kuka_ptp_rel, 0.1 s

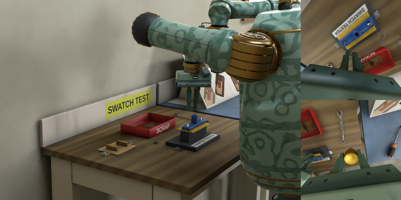R joints 122 64 -105 121 -113 110 -160, 406 -287 1061, 1 1 -100, 0 -100 -1, 37. L joints 106 -1 -104 95 123 -89 71, 386 -74 961, 1 0 -100, 77 64 1, 12. Torso joints 322. Base. Camera -387 1345 1387, 54 -81 -24, -83 -56 1

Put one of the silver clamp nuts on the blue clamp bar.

R: PTP_REL {A1 0.01, A2 0.05, A3 -0.01, A4 0.02, A5 -0.01, A6 0.00, A7 -0.03}
R: GRIP(32.0)
L: PTP_REL {A1 2.51, A2 -0.86, A3 -1.58, A4 0.99, A5 1.43, A6 2.28, A7 10.58}
L: GRIP(0.4)
